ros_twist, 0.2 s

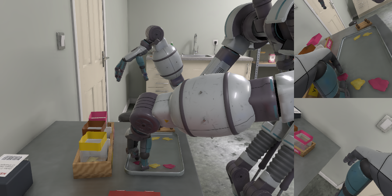R 667 -189 209, 0 0 -100, 100 0 0, 119, tips 21 -14 152, 30 130 154, 6 130 155. L 668 303 5, 1 -2 -100, -32 95 -2, 14, tips 24 -33 133, 26 -82 135, 9 -54 92. Base. Camera 713 1006 418, -10 -96 -26, -99 10 0

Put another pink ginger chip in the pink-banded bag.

right_twist: {linear: {x: 0.000, y: 0.000, z: 0.000}, angular: {x: 0.00, y: 0.00, z: 0.00}}
right_gripper: {position: 0.119}
right_thumb: {thumb_x: 0.000, thumb_y: 0.000, thumb_z: 0.000}
right_index: {index_x: 0.000, index_y: 0.000, index_z: 0.000}
right_middle: {middle_x: 0.000, middle_y: 0.000, middle_z: 0.000}
left_twist: {linear: {x: -0.004, y: -0.001, z: -0.010}, angular: {x: 0.00, y: 0.00, z: 0.00}}
left_gripper: {position: 0.010}
left_thumb: {thumb_x: 0.001, thumb_y: -0.005, thumb_z: 0.000}
left_index: {index_x: 0.000, index_y: 0.017, index_z: 0.000}
left_middle: {middle_x: 0.000, middle_y: 0.000, middle_z: 0.000}
cmd_vel: {linear: {x: 0.000, y: 0.000}, angular: {z: 0.00}}
